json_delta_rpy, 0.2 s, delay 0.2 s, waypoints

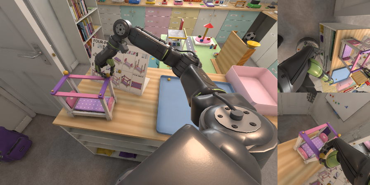R 532 -190 235, 0 -1 -100, 37 93 -1, 17, tips 14 29 125, 24 62 125, 6 61 125, -10 42 57, -22 41 52. L 431 267 246, -7 -98 -18, -15 -17 98, 96, tips 15 12 123, 21 -106 124, 4 -106 125, -13 -107 122, -28 -104 102. Base. Head -37 49. Camera 85 -46 612, 52 -39 -76, -61 -80 0

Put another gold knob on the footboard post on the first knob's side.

{"right": {"position": {"x": 0.2, "y": 0.1, "z": -0.5}, "grip": 0.28, "thumb": {"thumb_x": 1.3, "thumb_y": -5.9, "thumb_z": 0.5}, "index": {"index_x": 0.2, "index_y": 5.9, "index_z": 0.4}, "middle": {"middle_x": 0.0, "middle_y": 5.7, "middle_z": 0.5}, "ring": {"ring_x": -0.1, "ring_y": -0.2, "ring_z": -0.1}, "little": {"little_x": 0.9, "little_y": -1.3, "little_z": 1.1}}, "left": {"position": {"x": -0.3, "y": -0.8, "z": 0.3}}, "base": {"forward": 0.1, "left": -0.2, "turn_left": 0.0}}
